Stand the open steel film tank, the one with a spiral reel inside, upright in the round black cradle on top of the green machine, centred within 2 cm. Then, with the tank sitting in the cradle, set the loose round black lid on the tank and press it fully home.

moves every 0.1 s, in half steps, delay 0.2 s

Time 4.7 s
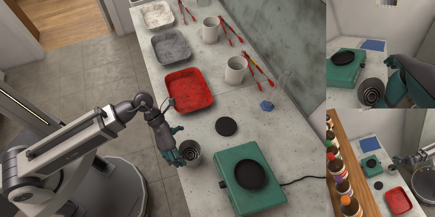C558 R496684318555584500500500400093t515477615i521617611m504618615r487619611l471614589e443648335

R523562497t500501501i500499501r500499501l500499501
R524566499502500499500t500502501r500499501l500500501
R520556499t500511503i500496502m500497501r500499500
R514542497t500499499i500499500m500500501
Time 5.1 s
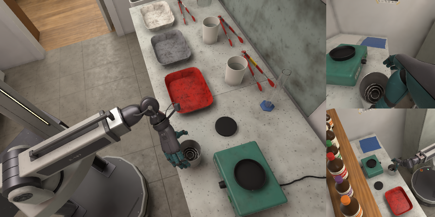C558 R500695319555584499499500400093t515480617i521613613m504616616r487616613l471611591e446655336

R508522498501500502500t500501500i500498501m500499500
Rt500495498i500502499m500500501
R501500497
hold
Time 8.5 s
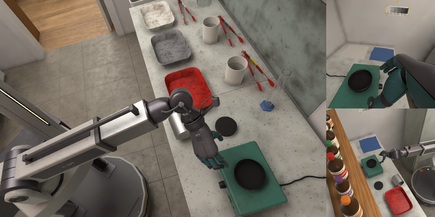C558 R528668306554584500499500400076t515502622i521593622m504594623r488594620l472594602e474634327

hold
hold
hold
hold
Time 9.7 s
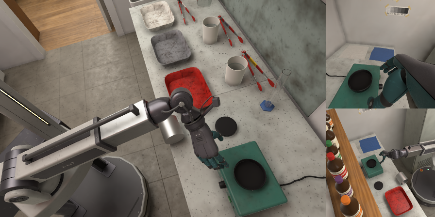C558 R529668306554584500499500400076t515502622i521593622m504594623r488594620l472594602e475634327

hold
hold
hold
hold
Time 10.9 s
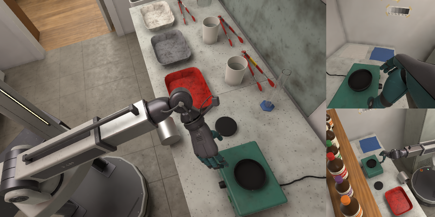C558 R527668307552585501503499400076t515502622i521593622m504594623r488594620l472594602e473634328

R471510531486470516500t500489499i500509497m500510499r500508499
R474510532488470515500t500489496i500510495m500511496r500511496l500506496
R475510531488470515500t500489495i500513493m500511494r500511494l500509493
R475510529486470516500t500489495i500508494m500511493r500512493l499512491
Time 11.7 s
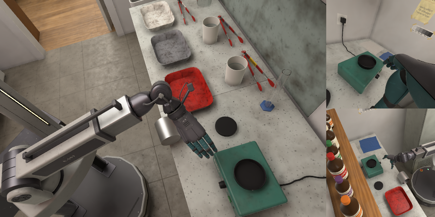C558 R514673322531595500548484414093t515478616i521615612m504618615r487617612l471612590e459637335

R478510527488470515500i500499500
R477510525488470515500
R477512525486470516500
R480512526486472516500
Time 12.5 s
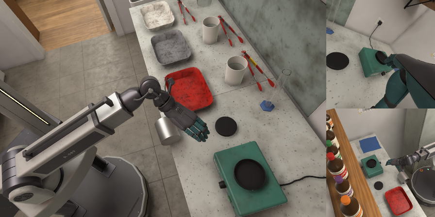C558 R503679335510599488584485448093t515474615i521619609m504620613r487621609l471615587e451638341

R480512526488470515500
R478512527486470516500
R478514527486470516500
R476516528488470515500
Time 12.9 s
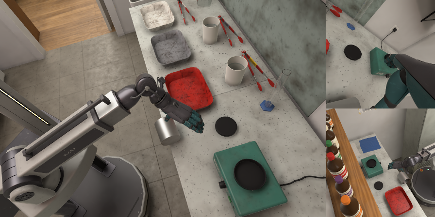C558 R497681341502598479595491471093t515474615i521619609m504620613r487621609l471615587e447639344

R475516526488472515500
R476516528488472515500
R475518531488470515500
R473518530486470516500
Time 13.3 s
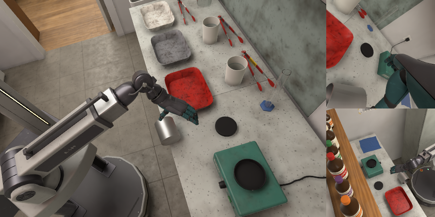C558 R492685347497595468600501494093t515474615i521619609m504620613r487621609l471615587e444641348

R471518531486470516500
R472520533488470515500
R470522534489472514500
R472520533489476514500
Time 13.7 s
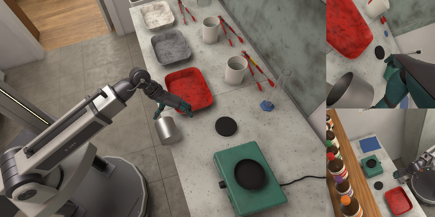C558 R486689354495590456598514516093t515474615i521619609m504620613r487621609l471615587e441643354

R484512517493486508500
hold
R501498497
hold
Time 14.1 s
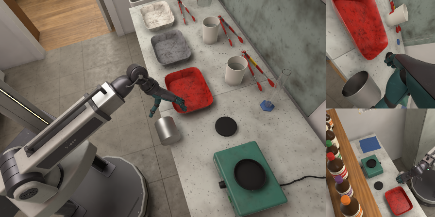C558 R480693361495585448592524531093t515474615i521619609m504620613r487621609l471615587e439645359

hold
hold
R497518490t500502501i500499500m500499500r500498501l500499501
R494538485t500506503i500497502m500498501
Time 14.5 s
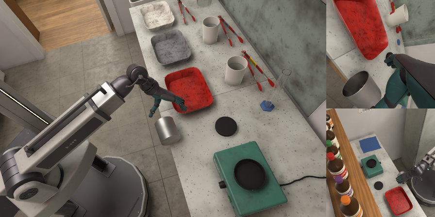C558 R480693361495585448592524531093t515474615i521619609m504620613r487621609l471615587e439645359

R493546483501500502500t500501500i501500500m501500500r500499501
R493548483t500504502i500499501m500499501
R491546482t500507503i500497501m500498501
R492540484t500498499i500500501m500500501
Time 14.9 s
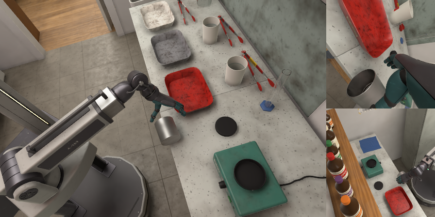C558 R479701358495586448592525531093t515477616i522618610m504619614r487620610l471614588e438651357

R495532487i500501500
R497524490
R497522490
R498518492
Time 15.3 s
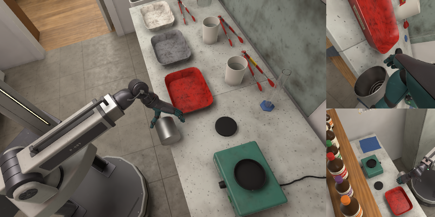C558 R477709355494586449592525531093t515477616i521617611m504619615r487620610l471614588e436658354

R499510494
hold
hold
hold
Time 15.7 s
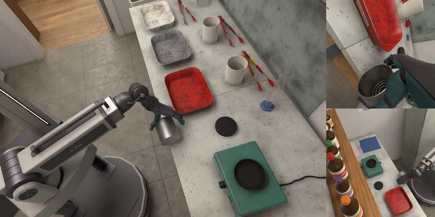C558 R477713354495586449592525531093t515476615i521618610m504619615r487620610l471614588e435661353

Rt500504501i500496503m500495503r500497502l500498502
Rt500507503i500492505m500491505r500493505l500494505
Rt500510505i500489507m500489507r500490506l501492507
Rt500511505i500489506m500489505r500489507l501490507
Rt500507503i500490505m500489503r500489505l500491506
Ri500490503m500489501r500489502l500492505
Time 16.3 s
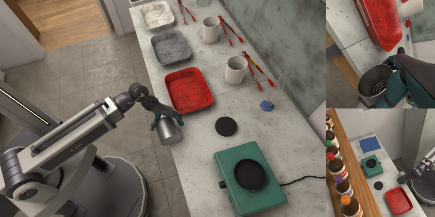C558 R477713354495586449592525531093t515482618i521610615m504611620r487613615l471609593e435662353

Rt500503501i500491503m500493501r500489500l500493504
Rt500493496i500493502m500494500r500496500l500495503
Rt500496498i500506498m500499500r500498500
Rt500518503i500501500m500496500
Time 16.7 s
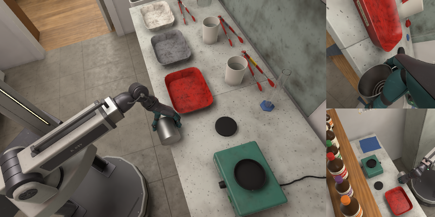C558 R477713354495586449592525531093t515489621i521598621m504598623r488599620l472598600e435661353

Rt501538504i499490502m500491500r500498500
Rt502549500i499480503m500487500
Ri499479503
Rt503547496i500475503m500484499r500497500l500497501
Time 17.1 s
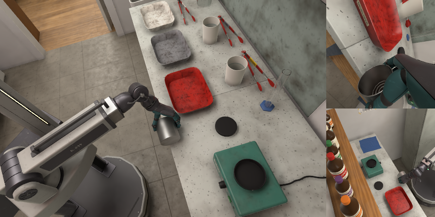C558 R477712354495586449592525531089t514493622i521600620m504594623r488596620l472595602e435661353

Rt504547496r500495500l500496502
hold
hold
R510492497r500494500
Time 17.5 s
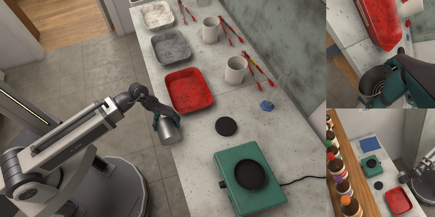C558 R477712354494586449592525531086t514494622i521598621m504593623r488593620l472592603e435661353

R521484496502502499500
R530472493507506496500
R536460488511512492500
R540452481518518486500
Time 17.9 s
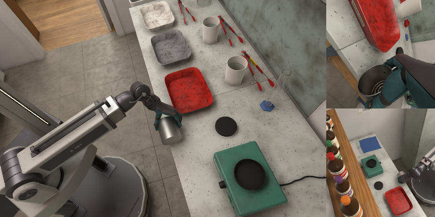C558 R480710354494586450592524530086t516494623i521598621m504593623r487591619l472591603e437660353

R540452477520522483500
R538454473522522482500t500548496r500497500
R533456472522522482500
R527458470522522482500
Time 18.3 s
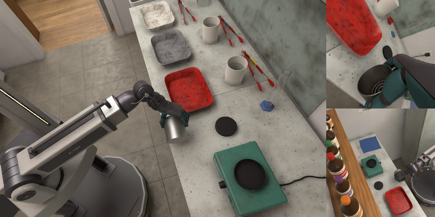C558 R488701351497593463598511519086t516494623i521598621m504593623r487591619l472591603e442653348

R526458468523524484500
R525460469521524484500
R525462469520522483500
R523464470522522482500r501497501
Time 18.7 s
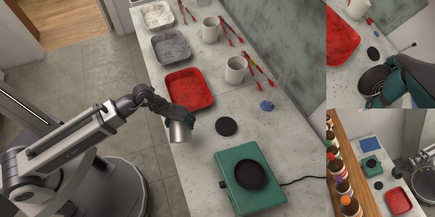C558 R495692345504598481600496502086t515494623i521598621m504593623r487591619l472591603e443648340

R523464470522524482500t500547496
R523466470522524482500r501495501
R525468469523522484500
R525470469521522484500
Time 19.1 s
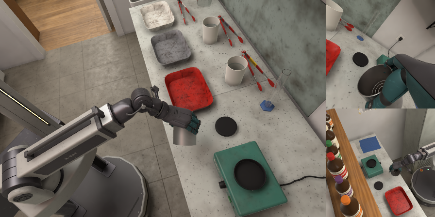C558 R500684340515599496597484482086t515494623i521597621m504593623r488591620l472591603e442644334

R525472469521524484500
R526474468522524482500
R527478466522524482500
R528480467523522484500
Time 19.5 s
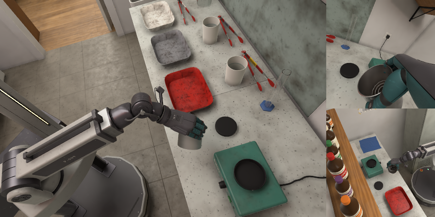C558 R506678334528596509590478462086t514494623i521597621m504593623r488591620l472591603e443642328

R528480467523522484500
R529482465522524482500
R530486466520524483500
R532488465521524484500
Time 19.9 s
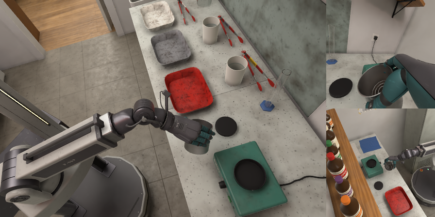C558 R513673328543588520578475443086t514494623i521597621m504593623r488591620l472591603e445642323

R532490465523524484500
R533492465522522482500
R534492462522524482500
R536494461523524484500
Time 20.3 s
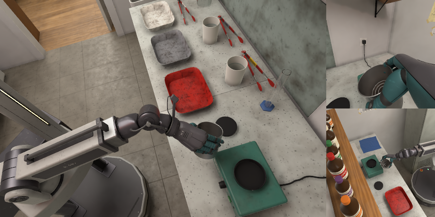C558 R521671321557578525563477426086t514494623i521597621m504593623r488591620l472591603e448644320

R537498463523522484500t503547496i500478503
R539500462523524484500
R541500461523524484500
R543500457523524484500
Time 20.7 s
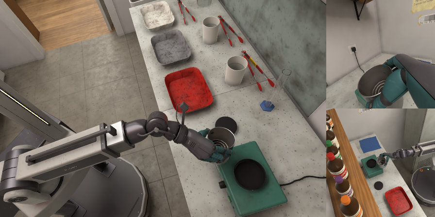C558 R529670313571565527547485413087t514494622i521598621m504593623r488591620l472591603e454647317

R546500454521522484500
R551500451516518487500
R555500449511512490500t504547496r500497500
R554502447506508495500
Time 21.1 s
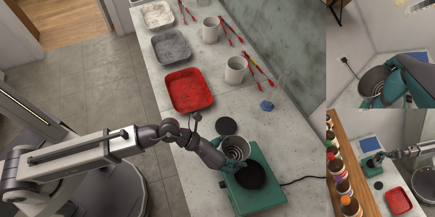C558 R540669304582551524530496405086t513493622i521597621m504592623r488591620l472591603e463650314

R549506452
R538512465t505548496m499487499r500496500
R523518475
R509514486
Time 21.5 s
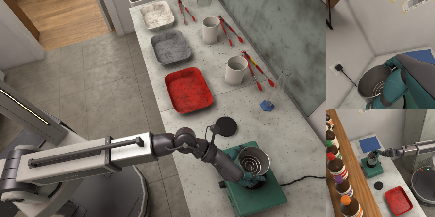C558 R552671294585548522525499403087t513492622i521596621m504592623r487590620l472591603e474652307

R502504495
hold
hold
hold
hold
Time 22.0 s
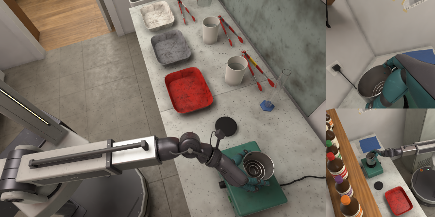C558 R554673292585548521525498403087t514492622i521596621m504591623r487590620l472591603e477655305

R500512500
R500524500499500498500
R502530499
R501528497
R499522498502500499500t505547496i499480502m500487499r501498500
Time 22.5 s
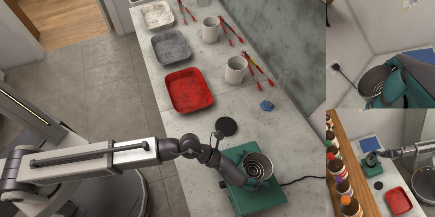C558 R554677292586547521525497403087t514492622i521596621m504591623r487590620l472591603e477657305

R499516498
R499514498
R499512498t504547496m500486499r500496501
R499506498
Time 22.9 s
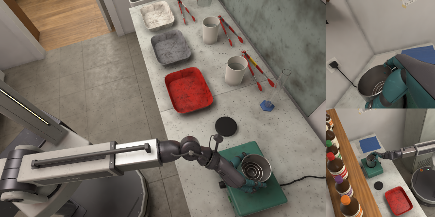C558 R554682292586547521525498403086t515493622i520597621m504592623r487591619l472591603e477662305

Ri500479503r500494500
Rt502546496r501496500
R501500497
hold
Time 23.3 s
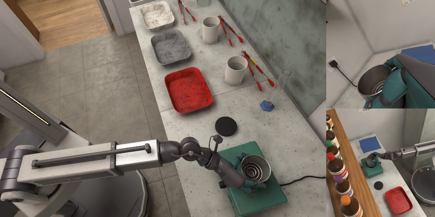C558 R554683292586547521525498403087t516493622i520598621m503592623r487590620l472591603e477663306

hold
Rt501533500i500485502m500491499r500497500
Rt500510501i500496501m500497500r500499500
Rt500499500i500501500m500501500r500501500
Rl500501500
Rt500499500m500501500r500501500
Ri500501500m500501500r500501500l500502499
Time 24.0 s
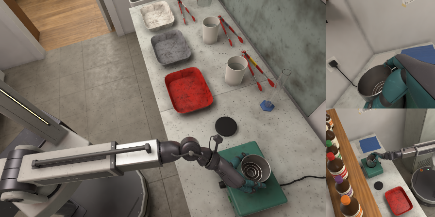C558 R554683293586547521525498403089t515491622i521599621m504593623r487591619l472591603e477663306

Rt501498499i500503499m500503500r500504500l500503499
Rt500493496i500508497m500509500r500508500l500507497
Rt500489493i500510495m500516497r500515499l500511494
Rt501489495i500510495m500516495r500518495l500514491
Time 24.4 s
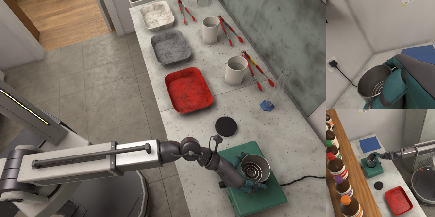C558 R554683293586547521525498403093t515489621i521601620m504595623r487594620l472594602e477663306

Rt498495497
Rt499500500l500505497
R498496496t500502501l500502498
R491478496t501503501
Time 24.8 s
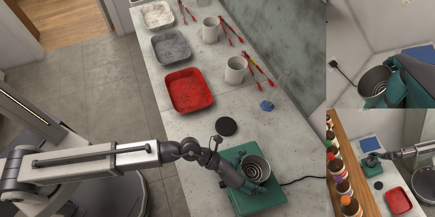C558 R554683292586547521525498403093t515478616i521612615m503613619r487613615l472608594e477663305

R479454495
R470430500498500501500
R468420512497498504500
R475438551497498511500
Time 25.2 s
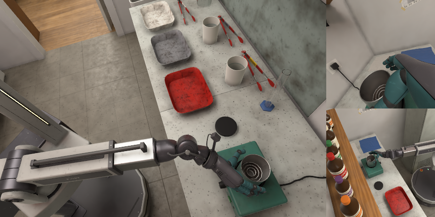C558 R551676292586547521525498403093t515481617i521613614m503613618r487614615l472610593e475659305

R486466586494498514500
R495488604493498517500
R498508605492498520500
R498530600491498523500
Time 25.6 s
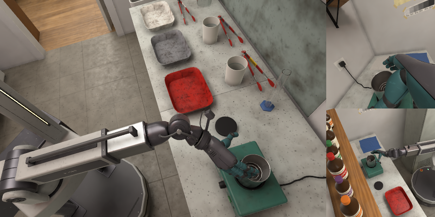C558 R546665306581555520527496404093t515481617i521613614m504613618r487614615l472610593e471646314

R498548591491498523500
R499564584491496523500
R499576577491496523500
R499582568493496522500
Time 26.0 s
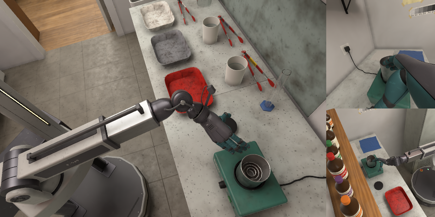C558 R544673328571568516528494404093t515481617i521613614m504613618r487614615l472610593e475645334

R499586564493498522500
R499588559493498522500
R499582555494498519500
R499568546496498513500
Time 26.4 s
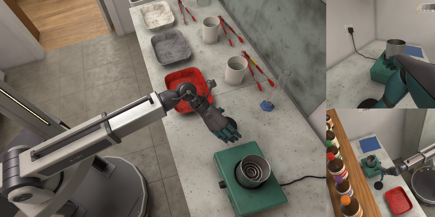C558 R544692343559580513531492405093t515481617i521613614m504613618r487614615l472610593e479656349

R500552534497498511500
R499526516
hold
R501498497
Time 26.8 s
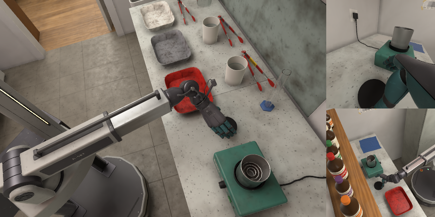C558 R543706352551585510533492406093t515481617i521613614m504613618r487614615l472610593e483666360

hold
R501500497
hold
R504510498
R509528500
R512542501
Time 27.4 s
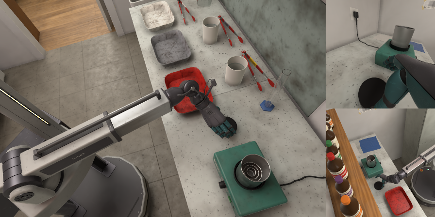C558 R543706353551586510533492406093t515481617i521613614m504613618r487614615l472610593e483667361

R513552502
R512548501
R510536502
R504520500
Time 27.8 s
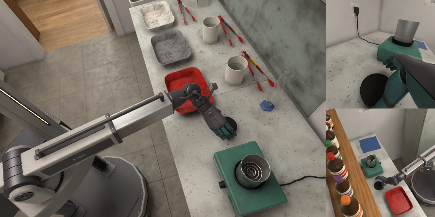C558 R545715353551586510533492406093t515481617i521613614m504613618r487614615l472610593e485674361

R502508499
R501502497
hold
Ri500498501
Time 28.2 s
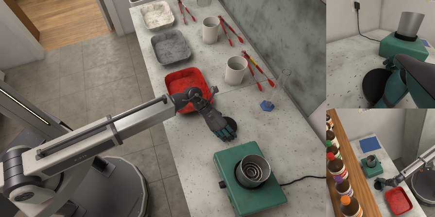C558 R546720354551586510533492406093t515481617i521613614m504613618r487614615l472610593e486679362

Rt500504503i500493504m500496503r500497502l500497502
Rt500507504i500490505m500492504r500493504l500493505
Rt500511505i500489505m500490504r500490504l500491506
Rt499511503i500494502m500489502r500489503l500492505
Rt498509502i500497501m500496501r500489502l500493504
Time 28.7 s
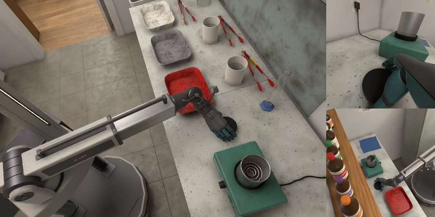C558 R546720354551586511533492406093t516482618i521607618m504609621r487611616l472607595e486679362

Rt498507501i500496501m500496500l500499501
Rt498508501m500497500
Rt498506501i500496501l501500500
Rt498522502i500489502m501492501r499493501l500496502
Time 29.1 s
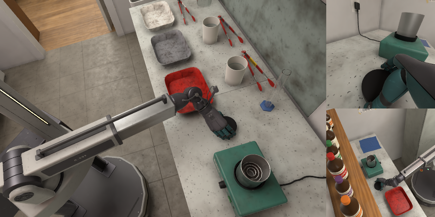C558 R546720354551586511533492406093t517490621i521599620m504601623r488603618l472598600e486678362

Rt499539500i500481503m501486501r499492501l500495502
R501492497t499541499i500482502m501484501
R501472497t498535498i499486501m501481500r499492502l500498501
R501444497t497524500i499493501m501483500l500496502
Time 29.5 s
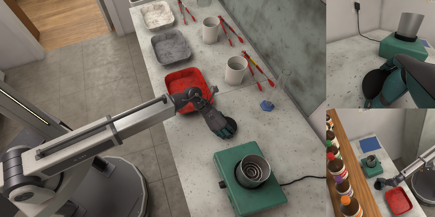C558 R546720354551586510533492406084t518496623i521590623m504601623r488600619l472596602e486678362

R501420497t496517500i499506499m502483500r501492502l500494503
R501408497t495512500i500509499m502485500r502495501
R501402497501500497500t495509500i500510498m502486500r502496501
R501398497t496508501m501488501
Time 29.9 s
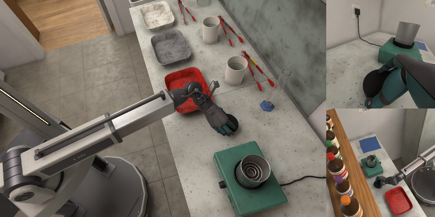C558 R546709354551586510533492406080t518498623i521582624m503603623r487600619l472591604e486669362

R502398495t498507501
R503402485499500498500t499506501m501490501r500498501
R504404473t500511501i499499500m501488500
R507412453500500496500t500515501i499497500m500487500
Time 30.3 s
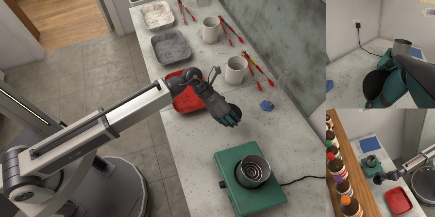C558 R546686354551585511533492406087t515494622i521592622m504600623r488599619l472588605e486650361

R511424434t500516501r500499500
R512444419t500514501m500489500r501500500
R515462407499500498500t499510501i500501500m501490500
R516480401500500496500t499507501i500503500m501490501
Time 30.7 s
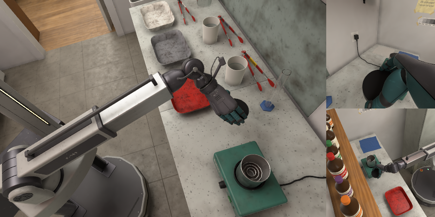C558 R548667344553584511533491406086t516494622i520590622m503599623r488599620l472588605e486634354

R515494400t499505501m501491501
R514502398t499504501r499500500
R516504397499500498500t499504501m500492501
R515506400498500496500t499509501i500496501m500490501r499500500
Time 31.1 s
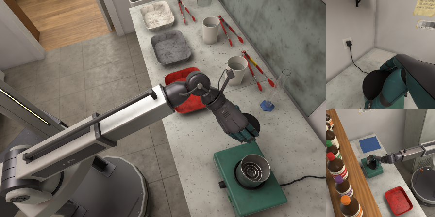C558 R551662324554583511533491406087t517494622i520592622m504600622r489600620l472588605e488630336

R513508403t500515501i500493501m500490500r500499500
R510512420t500520501i500492501m501488500r500498500
R507518444t500518501m501489500
R504516469t499512501i500501500m501489500
